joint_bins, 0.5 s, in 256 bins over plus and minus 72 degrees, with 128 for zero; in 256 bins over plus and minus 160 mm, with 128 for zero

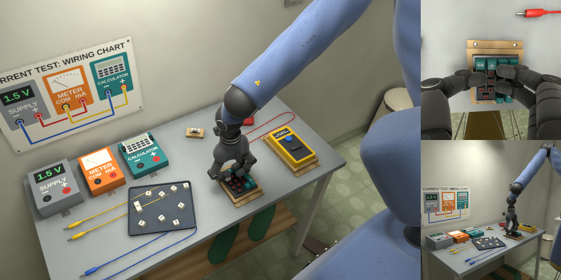R joints 141 -1 -130 124 -36 25 -68, 539 74 39, 1 -9 -100, 8 -99 9, 12, tips 0 -17 156, 15 18 160, -15 17 160. Torso joints 463. Camera -62 420 954, 62 -28 -74, -40 -92 1

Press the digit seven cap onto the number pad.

129 129 130 127 129 129 124 27 128 127 130 128 128 128 128 128 128 128
